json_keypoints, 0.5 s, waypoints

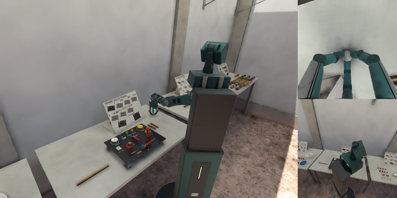R 630 277 27, 0 0 -100, -100 -3 0, 17, tips 0 -17 152, 15 8 152, -14 8 153. Base. Camera -894 360 899, 91 -2 -42, 0 -100 4
{"arm": {"points": [630.2, 277.9, 147.5, 648.9, 278.1, 27.5, 611.9, 276.8, 27.4], "thumb": [0.0, -17.4, 152.2], "index": [14.6, 8.4, 152.5], "middle": [-14.1, 8.1, 152.7]}, "base": [0.0, 0.0, 0.000]}

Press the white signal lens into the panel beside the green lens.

{"arm": {"points": [624.5, 282.1, 176.5, 641.6, 282.0, 56.6, 607.3, 281.1, 56.5], "thumb": [0.0, 8.0, 136.9], "index": [-16.4, -9.6, 128.5], "middle": [17.2, -10.4, 127.7]}}
